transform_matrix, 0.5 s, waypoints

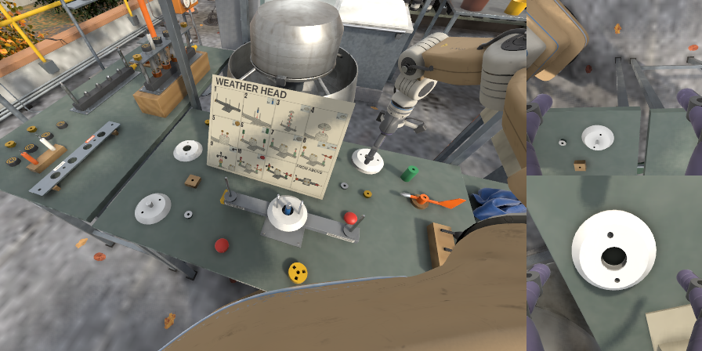R 408 -566 75, -1 0 -100, -52 86 1, 121, tips 0 -69 146, 0 68 146. L 323 410 252, 0 0 -100, 63 78 0, 119, tips 0 68 146, 0 -68 147. Base. Camera 85 -28 601, 55 -22 -81, -37 -93 0
right matrix: -0.857 -0.515 -0.006 0.408 -0.515 0.857 0.004 -0.566 0.003 0.007 -1.000 0.075; gripper: 0.121; thumb: 0.000 -0.069 0.146; index: 0.000 0.068 0.146
left matrix: -0.780 0.626 0.002 0.323 0.626 0.780 -0.001 0.410 -0.002 0.000 -1.000 0.252; gripper: 0.119; thumb: 0.000 0.068 0.146; index: 0.000 -0.068 0.147
base: 0.000 0.000 0.000

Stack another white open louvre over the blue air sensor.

right matrix: -0.853 -0.523 0.001 0.409 -0.523 0.853 0.002 -0.566 -0.002 0.001 -1.000 0.017; gripper: 0.122; thumb: 0.000 -0.069 0.145; index: 0.000 0.069 0.146
left matrix: -0.780 0.626 0.001 0.322 0.626 0.780 0.000 0.410 -0.001 0.000 -1.000 0.252; gripper: 0.118
